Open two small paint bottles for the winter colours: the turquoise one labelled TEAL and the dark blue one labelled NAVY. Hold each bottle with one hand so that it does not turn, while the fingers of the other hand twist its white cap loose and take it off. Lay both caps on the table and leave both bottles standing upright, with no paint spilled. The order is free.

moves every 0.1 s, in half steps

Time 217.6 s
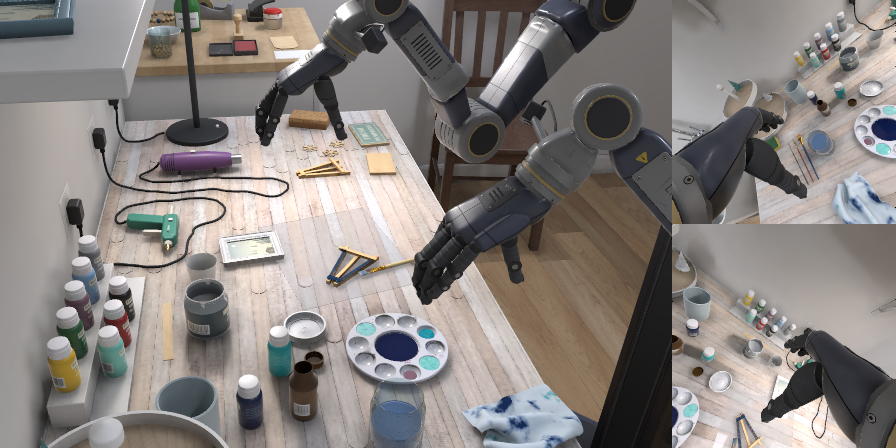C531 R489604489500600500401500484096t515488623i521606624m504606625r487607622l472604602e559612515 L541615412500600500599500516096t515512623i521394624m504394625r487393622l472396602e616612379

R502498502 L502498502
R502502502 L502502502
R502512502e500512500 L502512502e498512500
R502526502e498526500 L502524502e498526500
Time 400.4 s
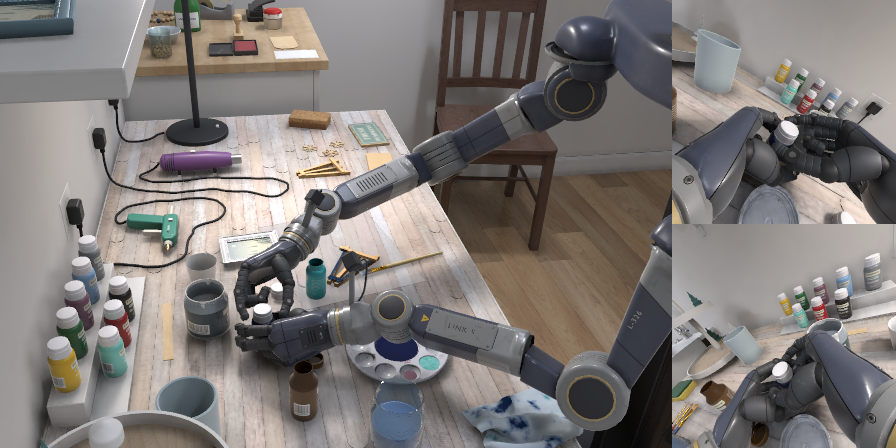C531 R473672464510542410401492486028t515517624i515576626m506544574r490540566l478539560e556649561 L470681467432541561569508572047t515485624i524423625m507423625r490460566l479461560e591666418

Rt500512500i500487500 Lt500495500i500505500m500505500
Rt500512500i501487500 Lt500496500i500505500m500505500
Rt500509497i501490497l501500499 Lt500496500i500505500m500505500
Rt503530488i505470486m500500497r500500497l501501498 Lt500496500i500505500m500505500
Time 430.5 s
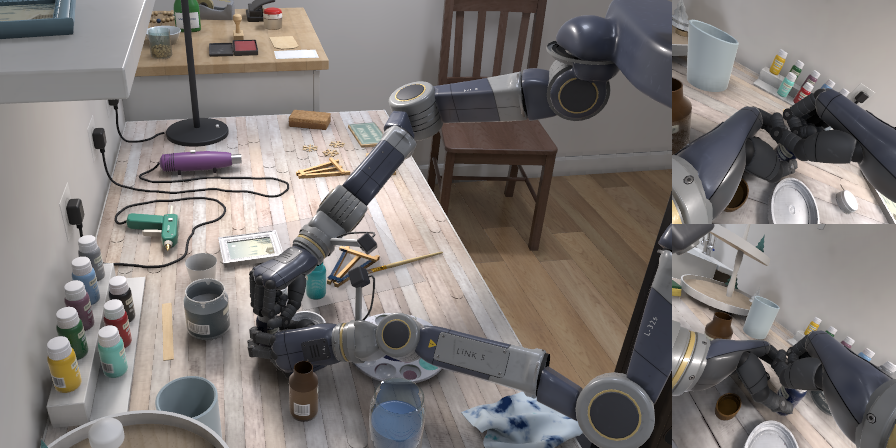C531 R476675458480587454428455447000t535565602i521542564m506542562r490538557l478537554e541623561 L475681463445541573581502559030t515477625i524432626m506432625r490457556l478459551e592661404

R508558505499496494500m500497503 Lt502477494i498513497m500511496
R514558505499480494500m500497504 Lt502476493i498514496m500512496
R496502498500504500500r500498503e506516501
Rm500496504e525574513 L496502500
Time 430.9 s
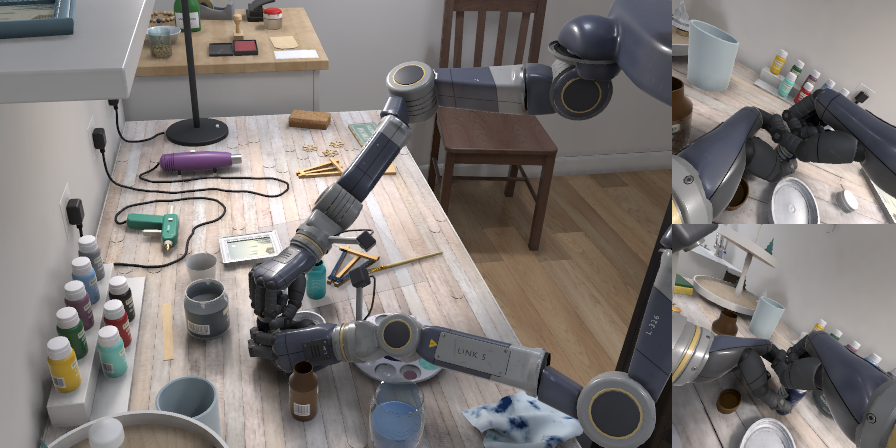C531 R477675457482588457430457443000t535565602i521542564m506541562r490538558l478537554e539617560 L475681463445541573581502559029t515477625i523432626m507432625r490457556l478459551e592661404

hold
R500506504m500498503
hold
R502510504m499500502
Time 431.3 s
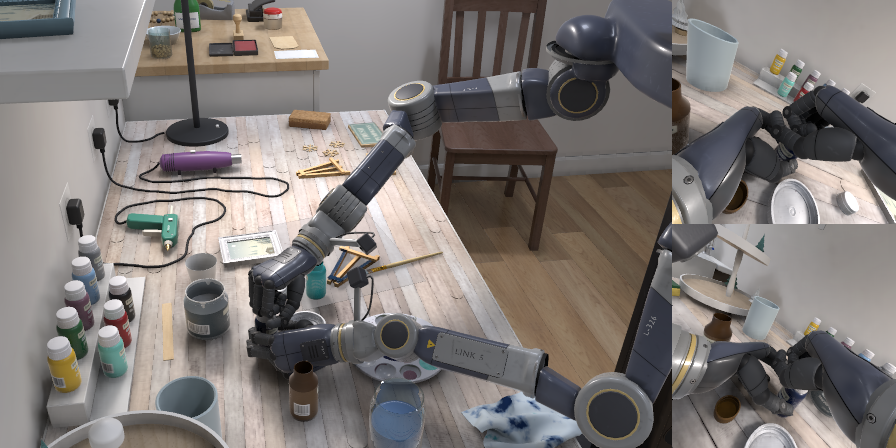C531 R476675457480587455428456446000t535565602i521542564m506539564r490537558l478537554e541623561 L474681463445541573581502559029t515477625i524432626m507432625r490457556l478459551e592661404

R501518506498500498500m499500502
R501528508
R501538510500502496500m500500502r501500502 L502502500
R503546508499500494500
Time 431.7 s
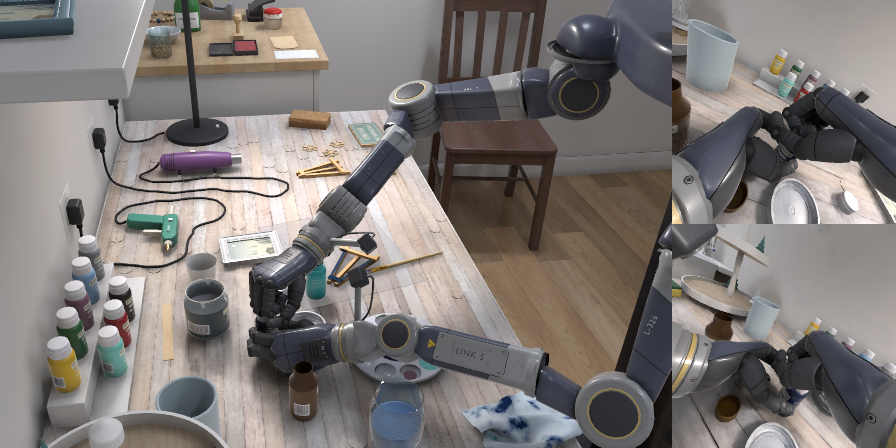C531 R476675457480587454429455446000t535565602i521542564m505540563r490538558l478537554e541623561 L474681463445541573581502559029t515477625i524432626m507432625r490457556l478459551e592661404

R507548507499488494500
R509548509498476496500m499499503
R507546513498470496500r500498503
R507544513497468494500
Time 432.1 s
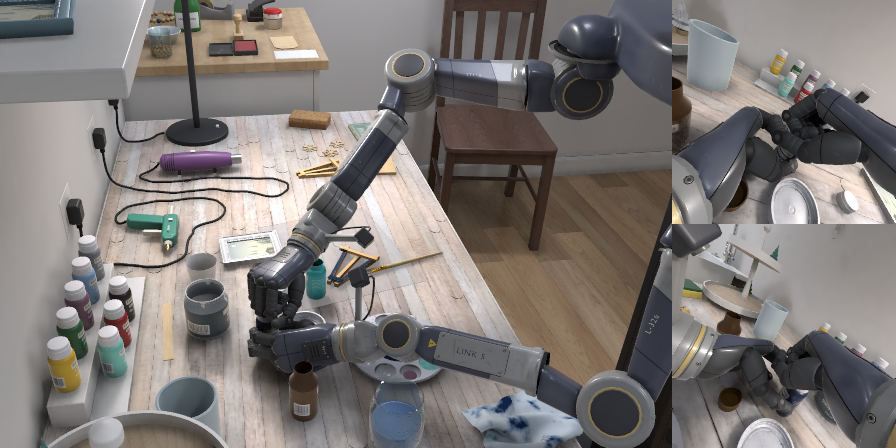C531 R478675458487587453438456435000t535565602i521542564m506541562r491539557l478537554e535603554 L475681463445541573580502559030t516477625i524432626m507432625r490457556l478459551e592661404

R505542513497468494500m499498504r499498503
R507542513497470494500r499498504e495516465
R505542513497480494500r499498505e498532484 Lt501477494i499513497m499511496
Rm499497504
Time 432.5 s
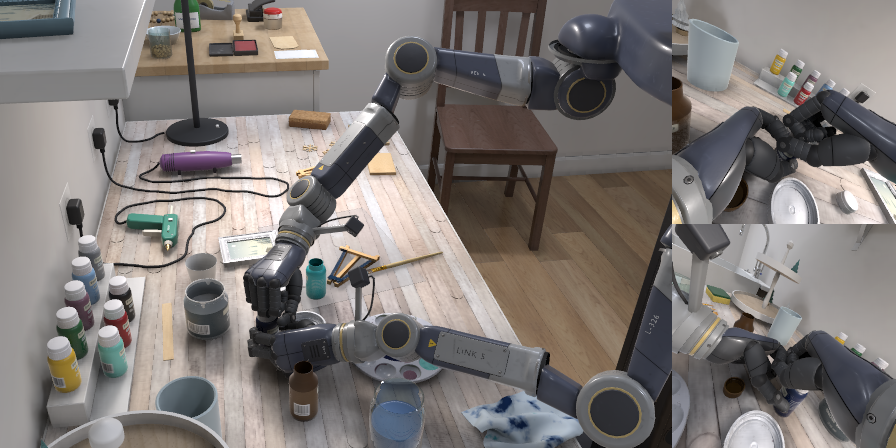C531 R479675458497587451452456424000t535565602i521542564m505541563r490537557l478537554e534597546 L475681463445541573580502559030t516477625i524432626m507432625r490457556l478459551e592661404

Rr500499505
Rr500499505 Lt500478494i498512497m499510496
Rm500496504 Lt500482495i498510497m499509497
R496544504r500499506 Lt499483496m499508497
R490544499m500496504r500500506 Lt499484496
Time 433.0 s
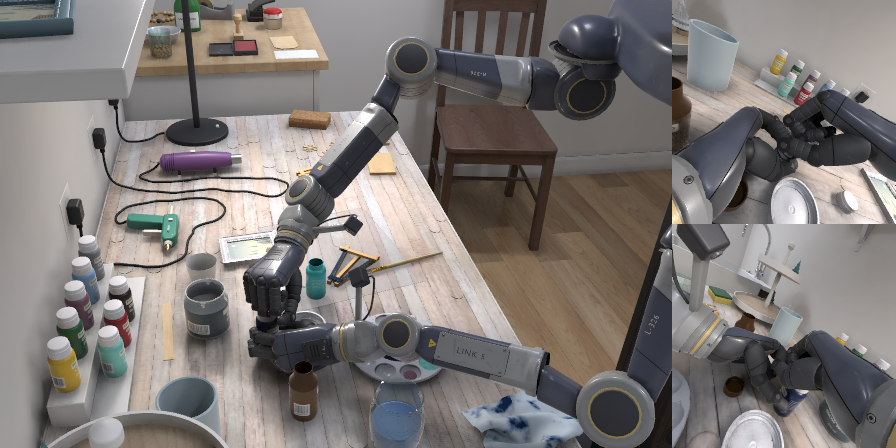C531 R479675458497587451452456424000t535565602i521542564m505541563r490537557l478537554e534597546 L475681463445541573580502559030t516477625i524432626m507432625r490457556l478459551e592661404

Re499540490 Lt500482495
R494544503 Lt500479494i499513497m500511496
Rm499498506 Lt500477493i498514496m500512495
Lt500475492i498516496m499513495
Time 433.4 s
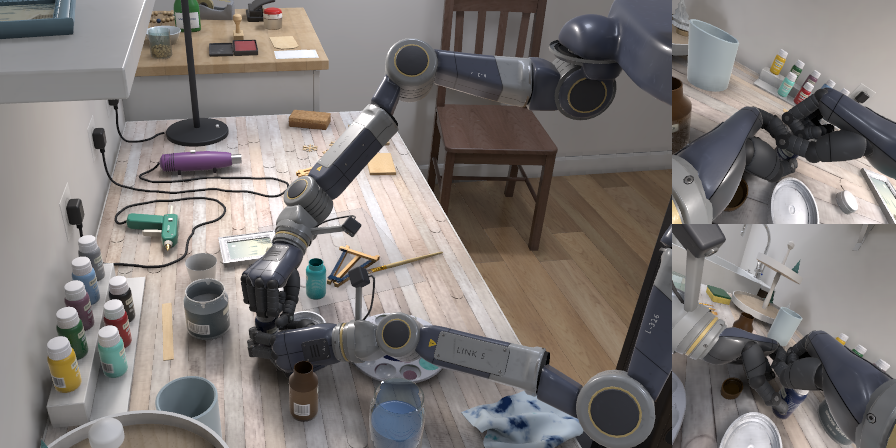C531 R478675458497587451452456424000t535565602i521542564m506539561r490537556l478537554e534598545 L475681463445541573580502559030t516476625i524431626m507431625r490457556l478459551e592661404

R498540504m499498507r499501507
R499524506498498496500r499501508e501522508
R499504506500500498500m499498507
R500488504498504498500m499499506
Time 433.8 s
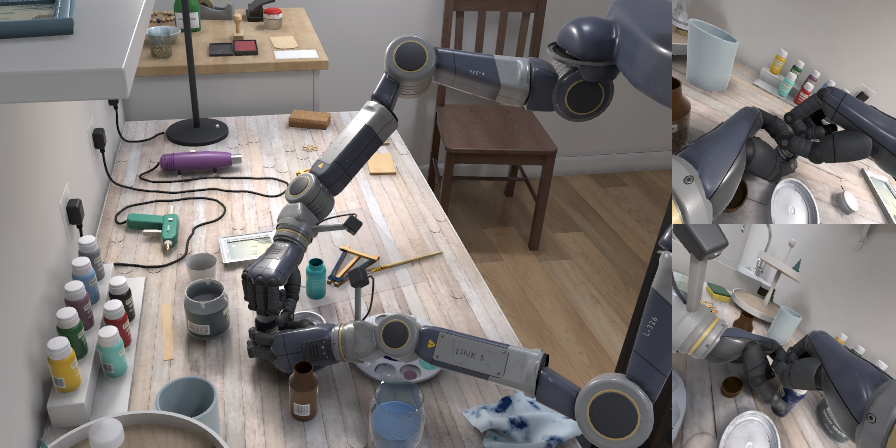C531 R478675458496588453452457423000t535565602i521542564m505538565r490537561l478537554e534597547 L475681463445541573581502559029t515476625i524432626m506432625r490457556l478459551e592661404

R498478500494512497500m499499505r500501504 Lt500476493i498514496
R498472496494522499500m499499504r500500501
R500474498498532500500m500502497r500500497
R500480496500536500500m501503495
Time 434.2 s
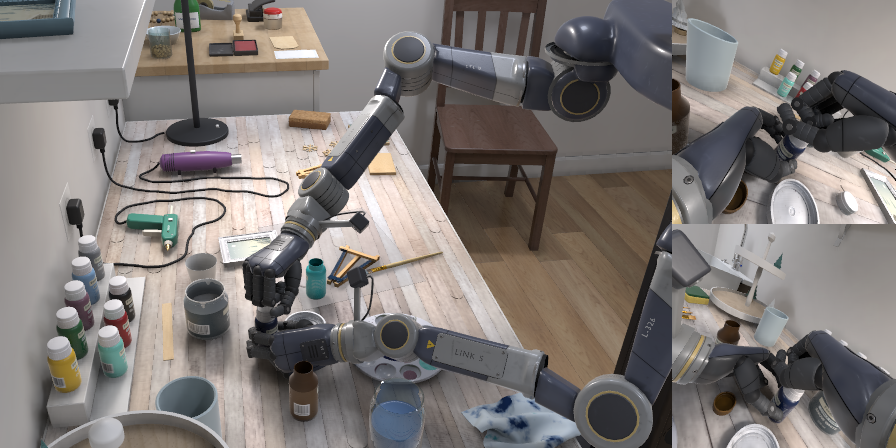C531 R477670458489587453440456433000t535565602i521542564m504537569r490538564l478537554e535597554 L474681463445541573581502559029t515477625i523432626m506432625r490457556l478459551e592661403

R498482496500534498500m501503495r500500497
R496482502507530493500r500500498
R497482506513526489500r500500498
R499482506517524488500
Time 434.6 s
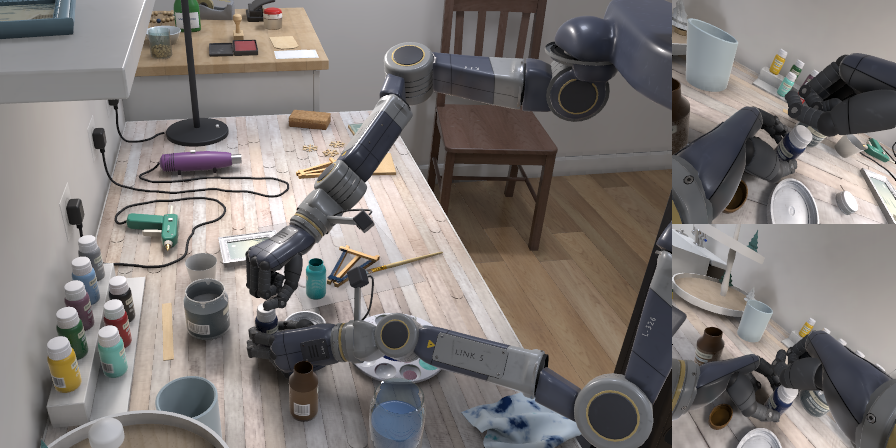C531 R475666459483591462422464448000t535565602i521542564m505540564r490538560l478537554e537603559 L474681463445541573581502559029t515477625i523432626m506432625r490457556l478459551e592661403

R497484506518524486500r500500498
R497484506518524486500
R497486508519526486500
R497486508519524486500
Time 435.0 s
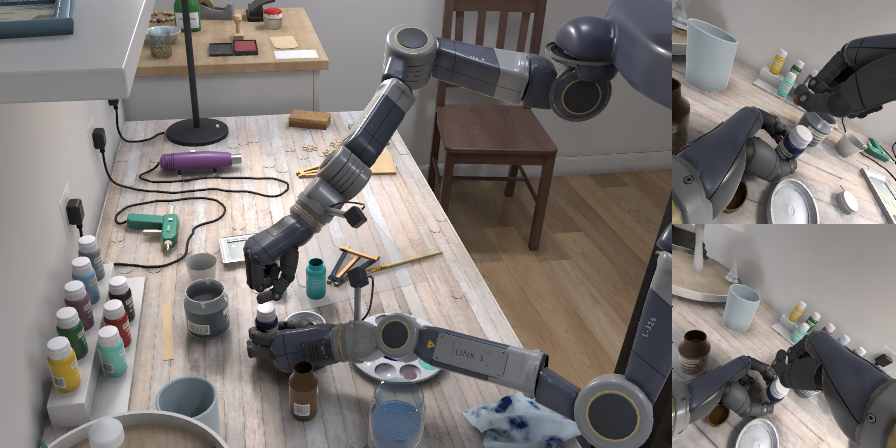C531 R475663461488597478410480460000t535565602i521542564m505540564r490538559l478537554e535593552 L474681463445541573581502559029t515477625i523432626m506432625r490457556l478459551e592661404

R497484508518524486500
R497484508517524488500
R497484506517524488500
R497486506518524486500
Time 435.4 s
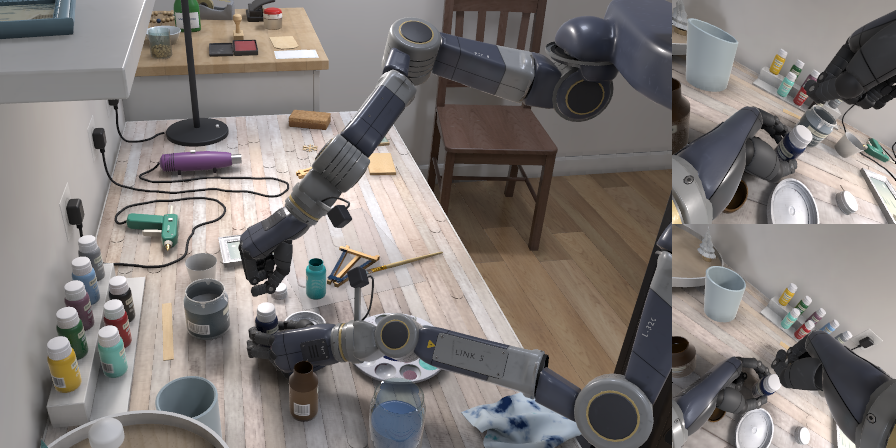C531 R474660463496600492403494476000t535565602i521542564m505540564r490538559l478537554e535588543 L474681463445541573581502559029t515477625i523432626m506432625r490457556l478459551e592661404

R495486506518522486500
R498492504511514491500
R502496502
hold
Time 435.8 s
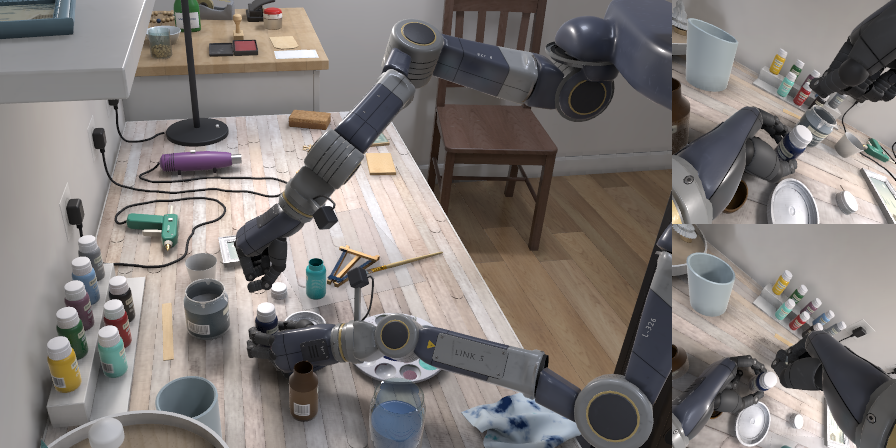C531 R474658464501600499401501484000t535565602i521542564m505540564r490538559l478537554e535587537 L474681463445541573581502559029t515477625i523432626m506432625r490457556l478459551e592661404

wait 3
R502502502
hold
hold
Li499513496m500511496
hold
hold
Rt499498501i500498503
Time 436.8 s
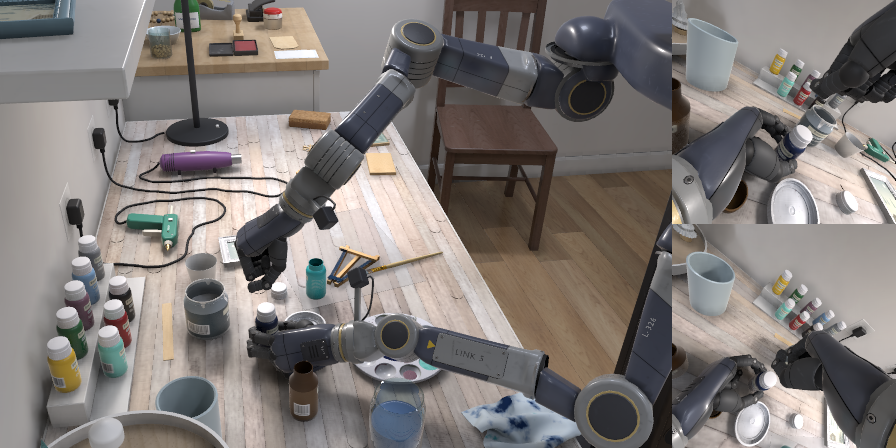C531 R474659464501600499401501484000t535565602i521542564m505540564r490538559l478537554e535587538 L474681463445541573581502559029t515477625i524432626m507432625r490457556l478459551e592661404

Rt499487511i499493524m500499512
Rt493461523i501513552m500510540r500500502l501500501
Rt487439521i503551558m500541557r501501503l501500502
Rt487441509i506570536m501564545r500502506l501501504
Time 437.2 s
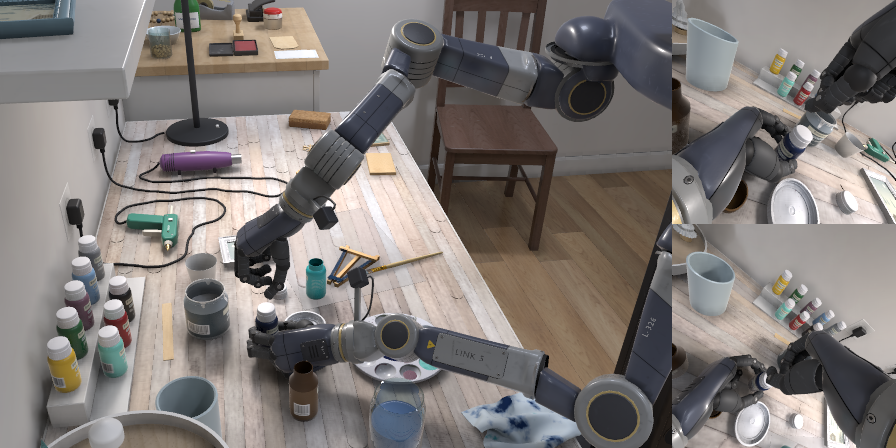C531 R474659464501600499401501484006t530530625i521553617m505549605r490538560l478537555e535587538 L474681463445541573581502559029t515477625i524432626m507432625r490457556l478459551e592661404

Rt486460499i502550509m501549522r500502505
Rt491480496i500521497m501531502
Ri499507498m500512499l501500501
Rm500507499r500501501l500501501
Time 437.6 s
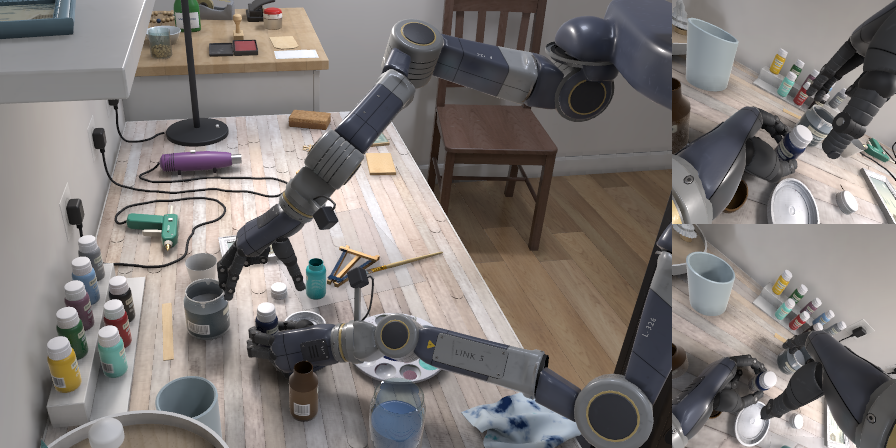C531 R474659464501600499401501484096t516490624i524603625m506602626r490540565l479538558e535587538 L474681463445541573581502559029t515477625i524432626m507432625r490457556l478459551e592661404

Lt500474492i498514496m499512496
Rr500500501l500501501 Lt501473492
R502506502500502500500t499512501i500492501m500492500
R504518502502508502500t499517501i500488501m500488500
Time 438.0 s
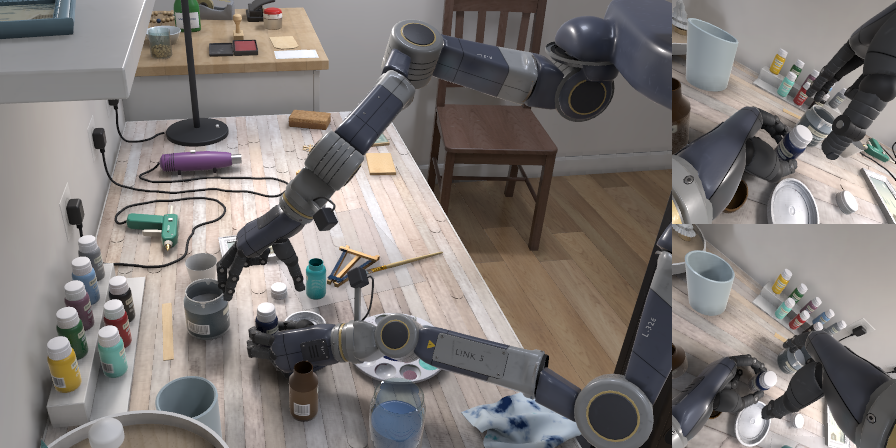C531 R474659464501600499401501484096t515491624i524604625m506605625r490540566l478539559e535587538 L474681463445541573581502559029t515476625i524432626m506432625r490457556l478459551e592661404

R504522502502524502500t500515501i500486501m500488500
R504512502500550502500t500513500i500488500m500488500e501504452
R502502502500568500500t500514500i500488500m500488500e505504432
R502498500500572500500t500513500i500489500m500488500
